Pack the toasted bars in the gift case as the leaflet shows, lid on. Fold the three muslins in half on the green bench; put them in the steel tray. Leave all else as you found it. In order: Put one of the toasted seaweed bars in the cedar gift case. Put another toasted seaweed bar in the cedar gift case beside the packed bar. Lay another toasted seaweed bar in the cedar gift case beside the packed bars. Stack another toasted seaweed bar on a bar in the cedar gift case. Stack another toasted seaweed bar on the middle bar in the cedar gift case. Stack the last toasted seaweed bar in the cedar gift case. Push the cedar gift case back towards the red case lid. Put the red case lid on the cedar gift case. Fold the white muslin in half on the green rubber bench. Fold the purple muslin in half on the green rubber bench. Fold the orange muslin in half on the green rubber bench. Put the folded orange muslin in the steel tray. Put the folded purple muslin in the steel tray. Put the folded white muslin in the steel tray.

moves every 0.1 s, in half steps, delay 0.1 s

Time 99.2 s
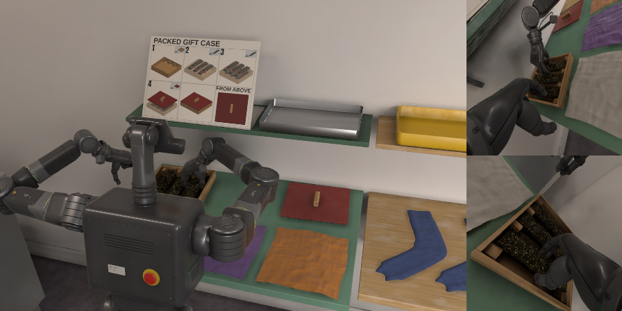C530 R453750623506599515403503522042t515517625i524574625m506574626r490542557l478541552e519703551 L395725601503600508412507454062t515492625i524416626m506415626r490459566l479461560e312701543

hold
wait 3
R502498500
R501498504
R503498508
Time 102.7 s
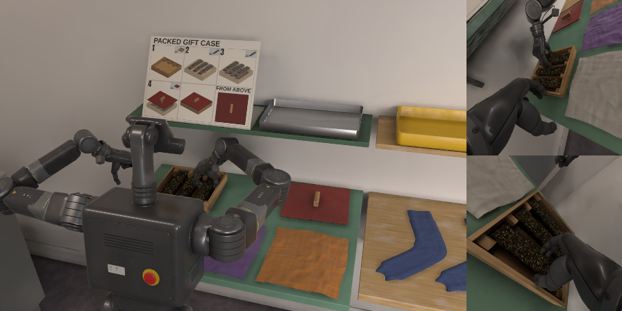C530 R466750622507599515404503527046t515516624i524577625m506577626r490541562l478540556e529703547 L395725601503600508412507454062t515492625i524416626m506415626r490459566l479461560e312701543

R507500495
hold
hold
hold
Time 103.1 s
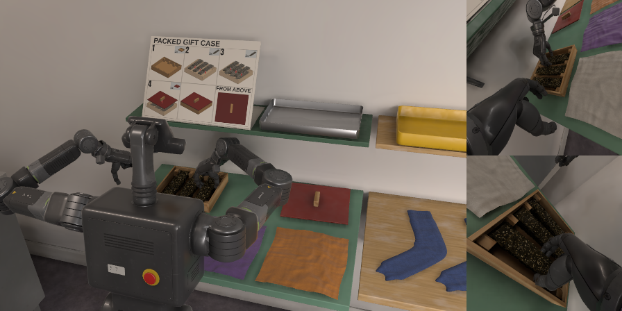C530 R467750622507599515404503527046t515516624i524577625m506577626r490541562l478540556e529703546 L395725601503600508412507454062t515492625i524416626m506415626r490459566l479461560e312701543

R502494498t500496500
R502484498
R500470498
R501460496
R516464488504500501500t500501500r500500501e521480491
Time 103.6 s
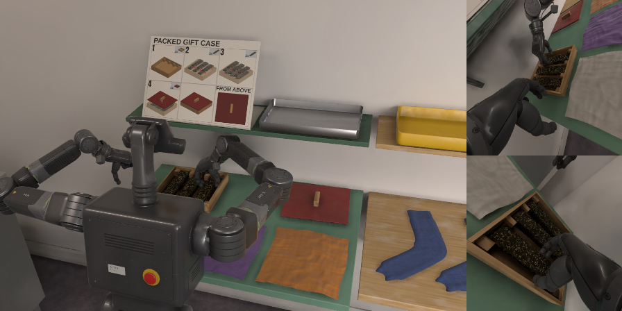C530 R467746622507599515404503527049t515513624i524577625m506577626r490541562l478540556e530702546 L395724601503600508412507454062t515492625i524416626m506415626r490459566l479461560e312701543

R537474476508500499500t500503500i500501500r500500502l501500502e545486475
R559486465512498500500l501499502e566496460
R570492458512498500500r500500502l501499503
R576500455512498498500r500500502l500500502
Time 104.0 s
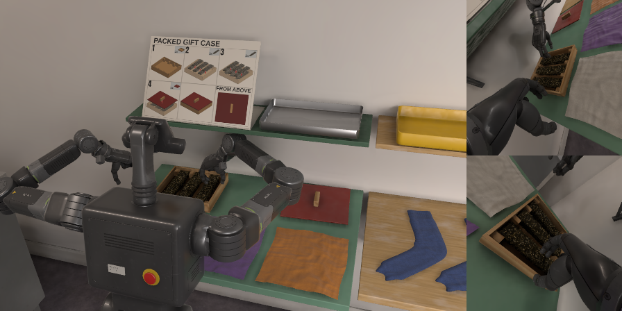C530 R475742618508598521404502527048t515515624i524577625m506577626r490541563l479539558e538699542 L395724601503600508412507454062t515492625i524416626m506415626r490459566l479461560e312701543

R576498455512498498500t500501500
R578498459512498498500r500499502l500500501
R579498464512500500500
R582500472510500499500e550502442
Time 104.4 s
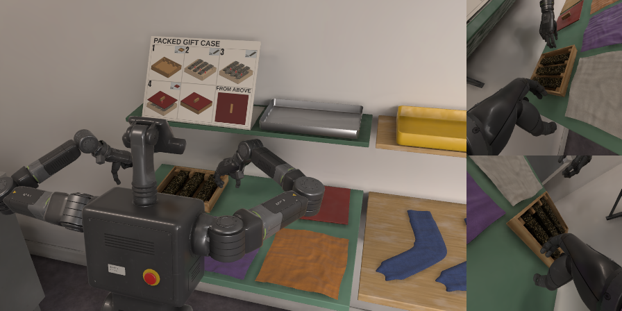C530 R491742610509595529403501526047t515516624i524577625m506577626r490540566l479539559e552701530 L395725601503600508412507454062t515492625i524416626m506415626r490459566l479461560e312700543

R583498478506500499500
R583498482504498499500
R585498482504498499500
R585498482506500499500
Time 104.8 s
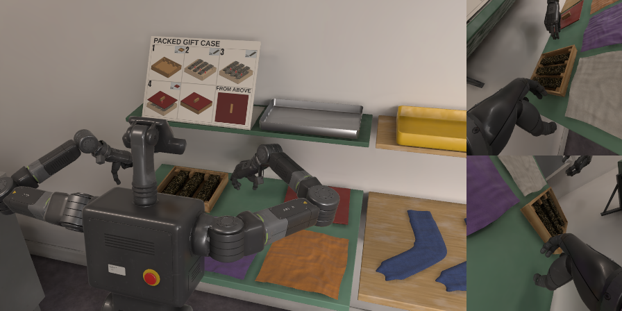C530 R507742606509594534403500525047t515516624i524577625m506577626r490540566l479539560e561702518 L395725601503600508412507454062t515492625i524416626m506415626r490459566l479461560e312701543

R587498483506500499500
R585500482506500499500e524498455
R585498484506500499500
R585498484506500499500
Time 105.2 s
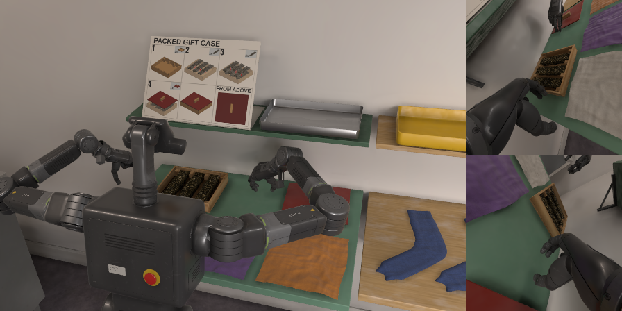C530 R524742603510592538403500525047t515516624i524577625m506577626r490540566l479539560e566703509 L395724601503600508412507453062t515492625i524416626m506415626r490459566l479461560e312701543

R583498484
R585498482504500499500
R585496482506500499500
R585498482506500499500
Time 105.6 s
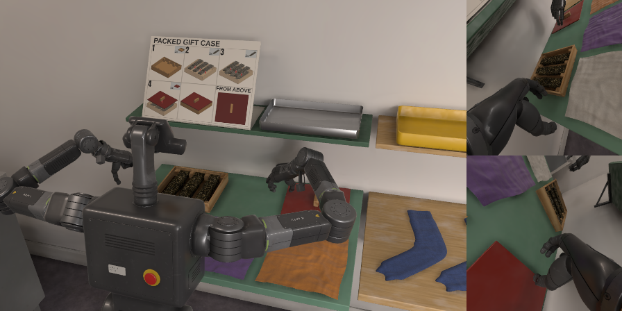C530 R541742600511590542403500525047t515516624i524577625m506577626r490540566l479539560e569703502 L395724601503600508412507454062t515492625i524416626m506415626r490459566l479461560e312701543

R585500482506500499500e509494477
R585502484506498499500
R582504486
R574508489
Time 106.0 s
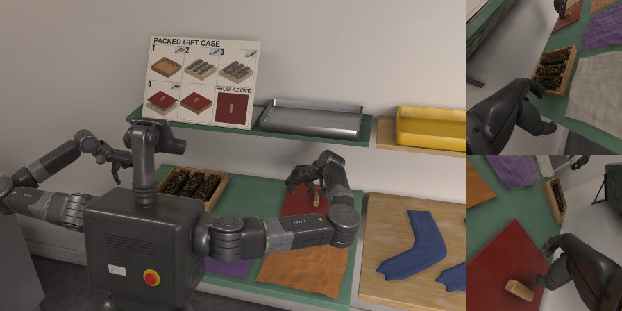C530 R558742597511588546403499524047t515516624i524577625m506577626r490540566l479539560e571703496 L395724601503600508412506454062t515492625i524416626m506415626r490459566l479461560e312701543

R564510492
R545510494
R531506494
R515502496
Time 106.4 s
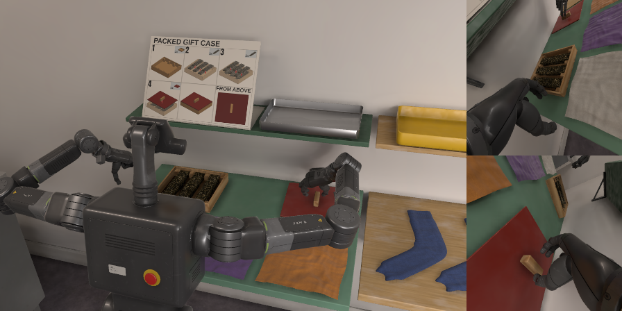C530 R570744595510588546403499524047t515516624i524577625m506577626r490540566l479539560e570704497 L395724601503600508412506454062t515492625i524416626m506415626r490459566l479461560e312701543

hold
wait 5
R498498500
hold
hold
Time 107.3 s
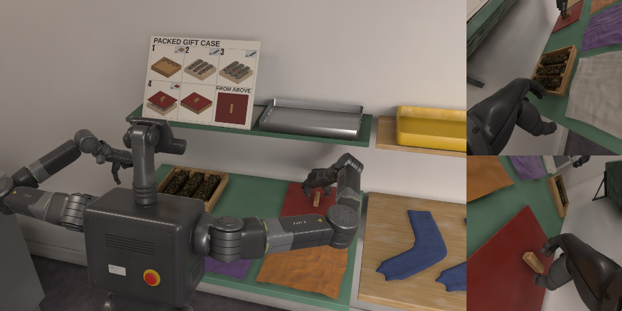C530 R571745595511588545403499524047t515516624i524577625m506577626r490540566l479539560e570704497 L395724601503600508412506454062t515492625i524416626m506415626r490459566l479461560e312701543

hold
Rt500503500i500497500m500497500
R500500498t500505500i500495500m500496500
R500504498t500501500i500499500m500499500
R500508498t500505500i500498500m500498500r500501499l500500499
R498510500t500501500i500499500r500501500l501500500
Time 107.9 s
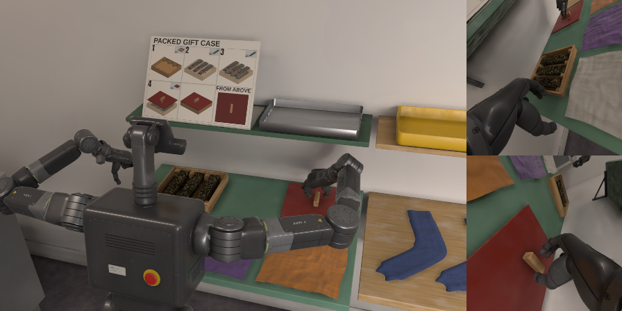C530 R571745595511588545403499524040t515519624i524574625m506574626r490540566l479539560e570705497 L395724601503600508412506454062t515492625i524416626m506415626r490459566l479461560e312701543

R498510500t500503500l500500499
R498510498500502498500t500501500l500500501
R500510498
R500510498
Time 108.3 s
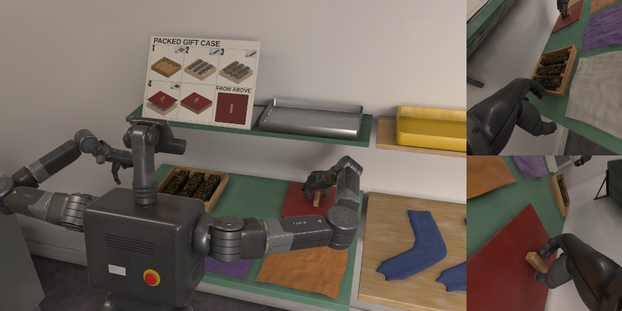C530 R571748595511588546403500525037t515521624i524573625m506573626r490541566l479539559e570706497 L395724601503600508412506454062t515492625i524416626m506415626r490459566l479461560e312701543

R500508498r500499500
hold
hold
hold
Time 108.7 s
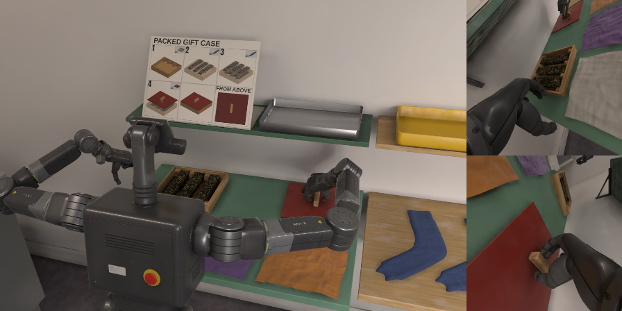C530 R571750595512588545403500525037t515521624i524573625m506573626r490540566l479539560e570706497 L395724601503600508412506454062t515492625i524416626m506415626r490459566l479461560e312701543

Rt500504500i500496500m500495500
Rt500505500i500495500
Ri500495500m500495500
Rt500504500i500495500m500495500
Rt500504500i500495500m500495500
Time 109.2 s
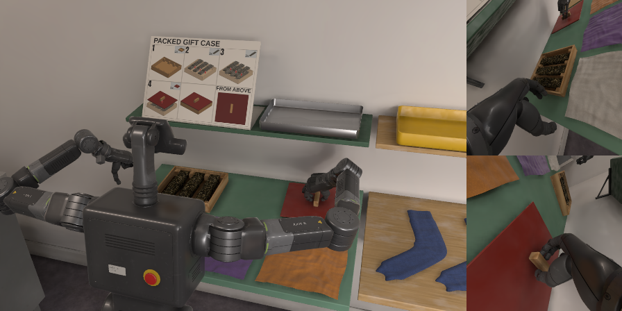C530 R571750595512588545403500525028t515526624i524568625m506568626r490540566l479539560e570706497 L395724601503600508412506454062t515492625i524416626m506415626r490459566l479461560e312701543

Rt500504500i500495500m500495500
Rt500504500i500495500m500494500
Rt500504500i500495500m501494500
Rt500504500i500495500m500499499
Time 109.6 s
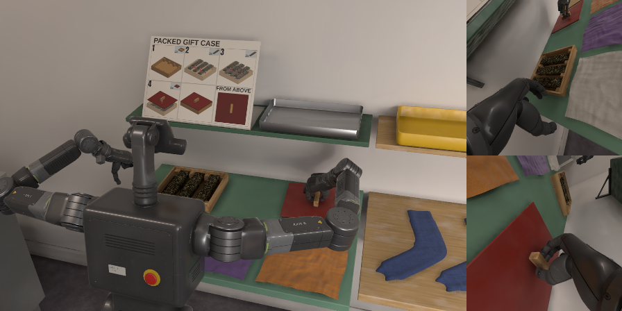C530 R571750595512588545403500525018t515530624i524563625m506563626r490540566l479539560e570706497 L395724601503600508412506454062t515492625i524416626m506415626r490459566l479461560e312701543

Rt500501500i500499500m500498499
Rt500508498i499497499m500496498r500500499l500500499
Rt501515495i499494497m500492497r500500497l501500497
Rt502521492i498490496m499489495
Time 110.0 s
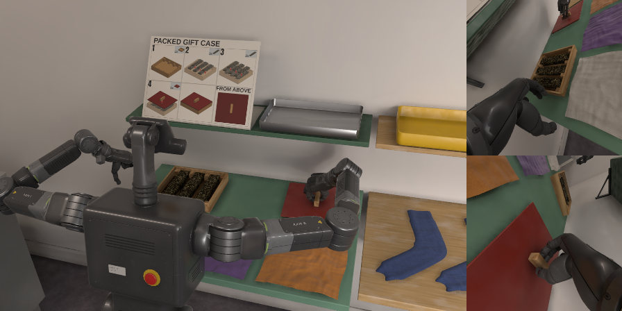C530 R571750595512588545403500525015t515531625i524560626m506561625r490540566l479539560e570706497 L395724601503600508412506454062t515492625i524416626m506415626r490459566l479461560e312701543

Rt502520493m499490496r500500497
Rm499489496r500500497l501500497
Rr500500497
Rr500500497
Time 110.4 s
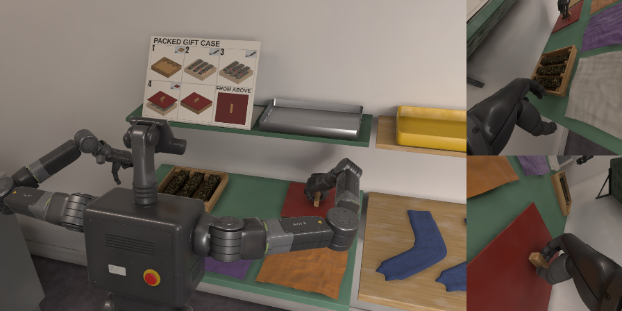C530 R571750595512588545403500525013t515532624i523560625m506560625r490540562l479539556e570706497 L395724601503600508412506454062t515492625i524416626m506415626r490459566l479461560e312701543

Rr500500497l500500498
hold
Rr500501497l500500498
R500494498
R498488498
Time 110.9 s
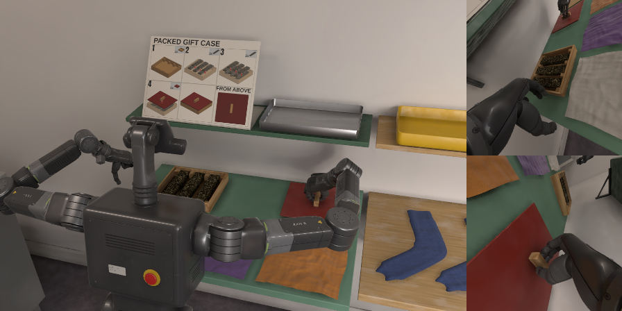C530 R571750595512588546403500525013t515532624i523560625m506560626r491540558l479539553e570706497 L395724601503600508412506454062t515492625i524416626m506415626r490459566l479461560e312701543

R498476498r499501499l500501499
R497466496
R490462497
R478462497t501520493r500502499l500501499
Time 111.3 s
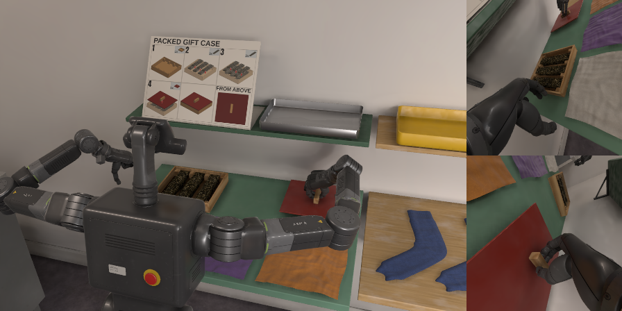C530 R571746595512588546403500525013t516532624i523560625m506559626r490541557l479540552e570705496 L395724601503600508412506454062t515492625i524416626m506415626r490459566l479461560e312701543

R460472501e503486494
R443480503e503488494
R433488506500502500500
R431490505
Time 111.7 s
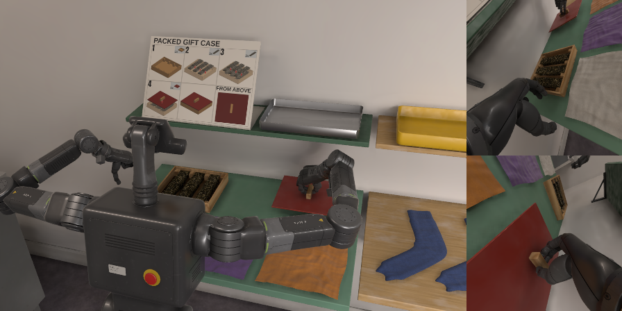C530 R562741595512588545403500525013t516532624i523560625m506559626r490543556l478541551e571703495 L395724601503600508412506454062t515492625i524416626m506415626r490459566l479461560e312701543

R433492506500502500500
R433492506
R431490505502502500500
R431490505
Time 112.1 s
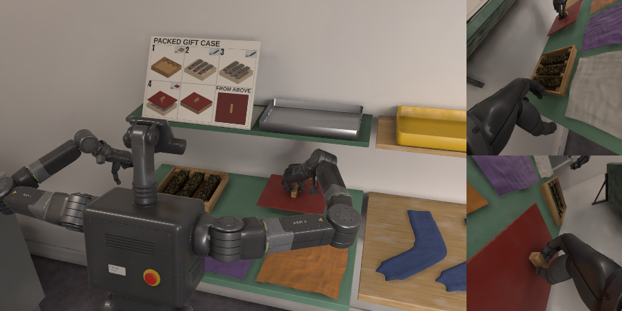C530 R549740597513588545404501527013t516532624i523560625m506559626r490543556l478541551e571703495 L395724601503600508412506454062t515492625i524416626m506415626r490459566l479461560e312701543

R431490503500502502500e496492514
R433490506500502502500
R431490505
R431492503500502500500 L500498498
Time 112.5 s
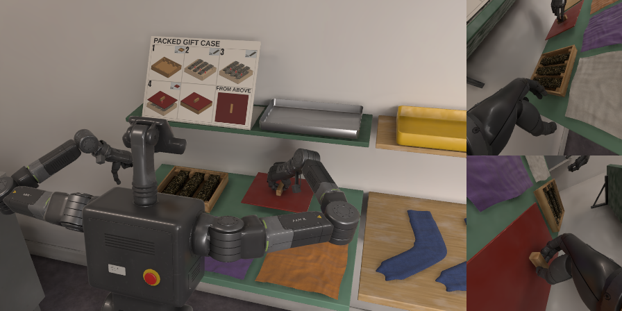C530 R535738599513588545404500528013t516532624i523560625m506559626r490543556l478541551e570702498 L395724601503600508412506454062t515492625i524416626m506415626r490459566l479461560e312700543

R437492504
R441490505
R449492504
R457494503502502500500t500520493l500501500
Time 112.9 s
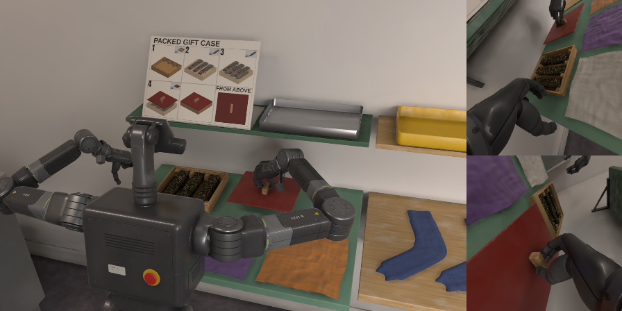C530 R523737600514588545404500529013t516532624i523560625m506559626r490543556l478541551e569702502 L395724601503600508412506454062t515492625i524416626m506415626r490459566l479461560e312701543

R470496500
R480496499
hold
R498496498
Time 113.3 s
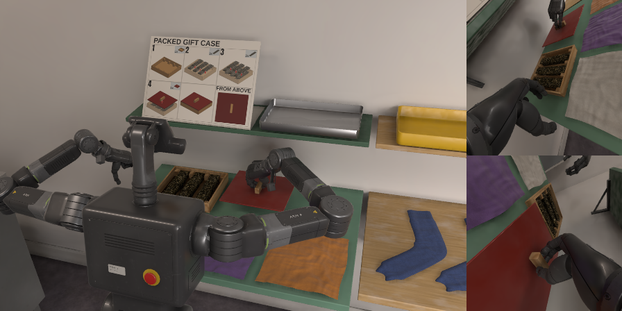C530 R517737600514588545405500530013t515532624i523560625m506560626r490543556l478542551e568702505 L395724601503600508412507454062t515492625i524416626m506415626r490459566l479461560e312701543

R500496498
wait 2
R496498499
R488498500e497492510
R477498503
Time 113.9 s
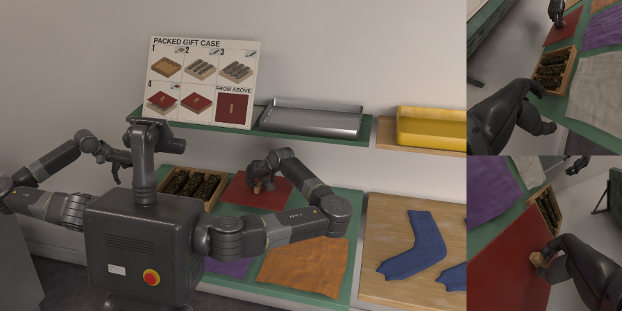C530 R516737601514588545405500530013t515532624i523560625m506560626r490543556l478542551e567702505 L395724601503600508412506454062t515492625i524416626m506415626r490459566l479461560e312701543

R469494508
R456496511
R448496514
R440498515
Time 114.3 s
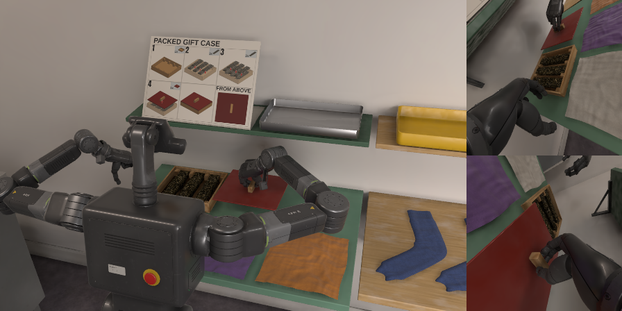C530 R509737603514588545405500530013t515532624i523560625m506560626r490543556l478542551e566701509 L395724601503600508412506453062t515492625i524416626m506415626r490459566l479461560e312701543

R435496518
R433496518
R433496518502498498500e470494549
R435498516e468492546
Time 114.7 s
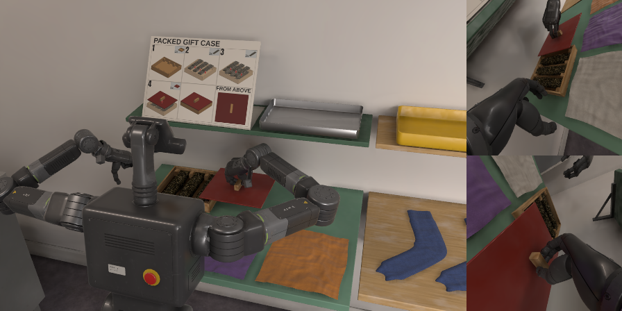C530 R496737607514588545405500530013t515532624i523560625m506560626r490543556l478542551e561701518 L395724601503600508412506454062t515492625i524416626m506415626r490459566l479461560e312701543

R435496516
R433496518
R433498518
R435498518
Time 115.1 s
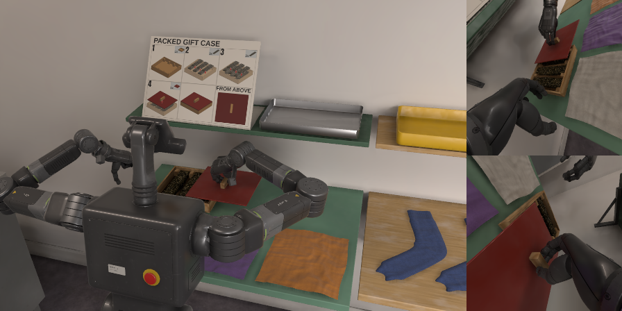C530 R483737611514588546404501529013t515532624i523560625m506560626r490543556l478542551e554700527 L395724601503600508412507454062t515492625i524416626m506415626r490459566l479461560e312701543

R435496518
R435496516502498500500
R435496516e455494539
R435496516e451492538
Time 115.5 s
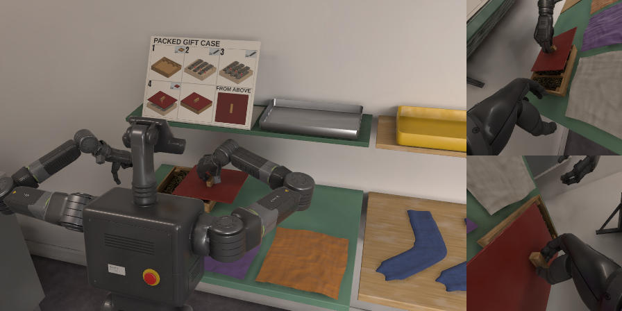C530 R469737615514588546404501528013t515532624i523560625m506560626r490543556l478542551e545701536 L395724601503600508412506453062t515492625i524416626m506415626r490459566l479461560e312701543

R435498518e449494536
R437500516
R444502513
R454502510
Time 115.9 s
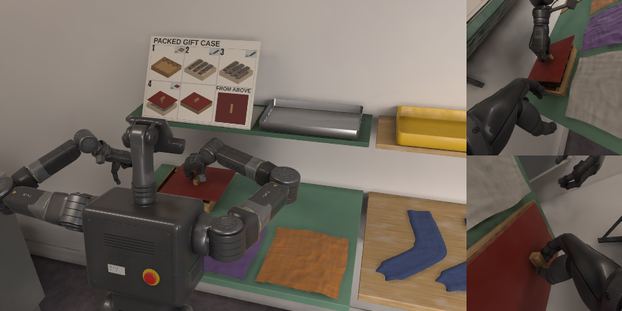C530 R457738619514587546404501528013t515532624i523560625m506560626r490543556l478542551e535699543 L395724601503600508412507454062t515492625i524416626m506415626r490459566l479461560e312701543

R465502510
R477500507
R484500502
R492498499
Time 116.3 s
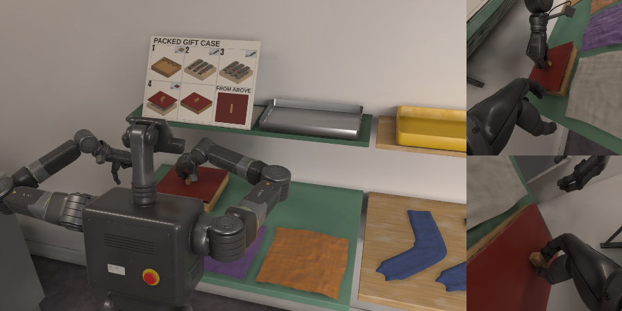C530 R450738621514587546404501528013t515532624i523560625m506560626r490543556l478542551e529700547 L395724601503600508412506454062t515492625i524416626m506415626r490459566l479461560e313701543

hold
hold
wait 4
R502496496
hold
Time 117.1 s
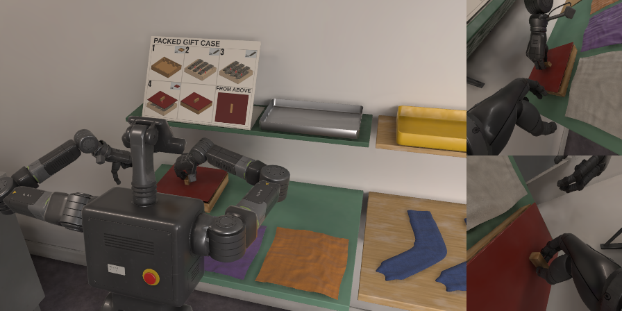C530 R449739621514587547404500528013t515532624i523560625m506560626r490543556l478542551e528700547 L395724601503600508412507454062t515492625i524416626m506415626r490459566l479461560e313701543

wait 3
R502498498
R502500498t499520493i499491497
R502502496
R501504496
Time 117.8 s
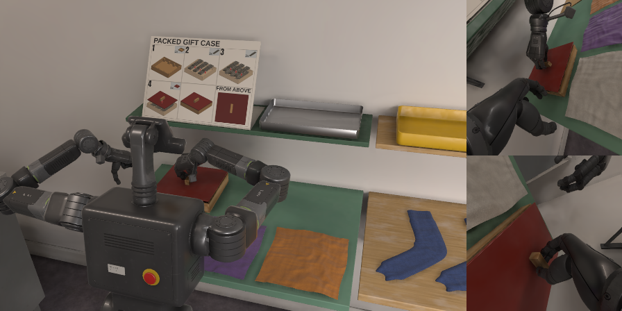C530 R449739621514587547404500528013t515532624i523560625m506560626r490543556l478542551e528700547 L395724601503600508412507454062t515492625i524416626m506415626r490459566l479461560e313701543

R501504496
R500504498
R500504498
R500504498
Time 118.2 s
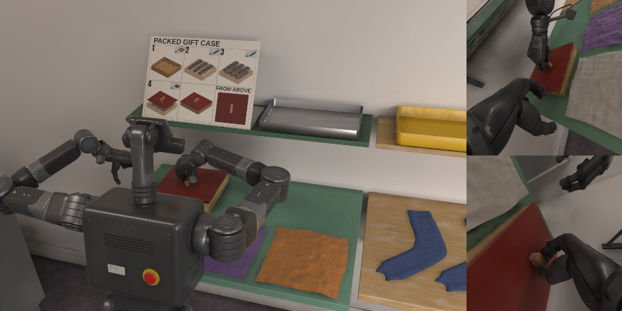C530 R449740621514587547404500528013t514532624i524560625m506560626r490543556l478542551e528701547 L395724601503600508412507454062t515492625i524416626m506415626r490459566l479461560e313701543

R502504496
R502506496
R502508498
R502496498
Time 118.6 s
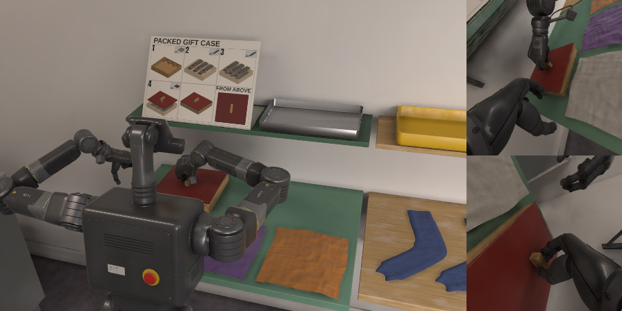C530 R449741621514587547404500528013t514532624i524560625m506560626r490543556l478542551e528702547 L395724601503600508412507454062t515492625i524416626m506415626r490459566l479461560e313701543

Rt501520493i499492498
hold
hold
hold
hold
